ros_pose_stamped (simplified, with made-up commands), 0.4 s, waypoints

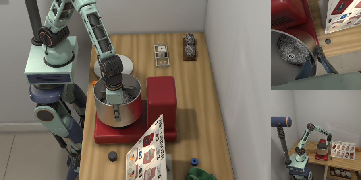R 320 -389 177, 1 1 -100, -1 -100 -1, 4. Base. Camera 421 -1517 1453, -1 71 -71, 100 -1 -3
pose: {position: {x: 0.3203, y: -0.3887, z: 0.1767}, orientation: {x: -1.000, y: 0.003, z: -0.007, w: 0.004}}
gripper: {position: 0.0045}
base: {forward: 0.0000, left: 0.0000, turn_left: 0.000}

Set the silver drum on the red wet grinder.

pose: {position: {x: 0.3187, y: -0.3853, z: 0.1449}, orientation: {x: -0.999, y: -0.001, z: -0.003, w: 0.039}}
gripper: {position: 0.0000}
base: {forward: -0.0001, left: -0.0001, turn_left: 0.000}
